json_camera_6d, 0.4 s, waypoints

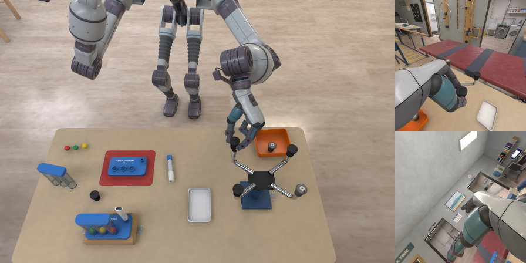R -350 -395 790, 54 58 -61, -83 24 -50, 119, tips 21 -14 152, 30 130 154, 6 130 155. L 124 33 898, -34 82 46, -77 -52 37, 8, tips 21 -37 153, 24 -76 155, 9 -56 79. Base. Camera 1019, -1 -57 -82
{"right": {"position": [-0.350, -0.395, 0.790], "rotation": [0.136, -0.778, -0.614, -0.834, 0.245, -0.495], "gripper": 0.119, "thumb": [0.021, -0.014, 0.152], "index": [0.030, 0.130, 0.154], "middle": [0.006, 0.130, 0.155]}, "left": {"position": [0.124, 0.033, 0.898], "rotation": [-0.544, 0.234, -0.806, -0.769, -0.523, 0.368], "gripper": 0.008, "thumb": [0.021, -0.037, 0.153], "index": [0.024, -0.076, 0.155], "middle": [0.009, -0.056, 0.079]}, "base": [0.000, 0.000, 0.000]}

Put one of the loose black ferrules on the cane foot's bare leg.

{"right": {"position": [-0.351, -0.395, 0.790], "rotation": [0.136, -0.778, -0.614, -0.834, 0.245, -0.495], "gripper": 0.119, "thumb": [0.021, -0.014, 0.152], "index": [0.030, 0.130, 0.154], "middle": [0.006, 0.130, 0.155]}, "left": {"position": [0.129, 0.041, 0.905], "rotation": [-0.544, 0.234, -0.806, -0.769, -0.523, 0.368], "gripper": 0.000, "thumb": [0.022, -0.046, 0.151], "index": [0.025, -0.066, 0.152], "middle": [0.009, -0.055, 0.080]}, "base": [0.000, 0.000, 0.000]}
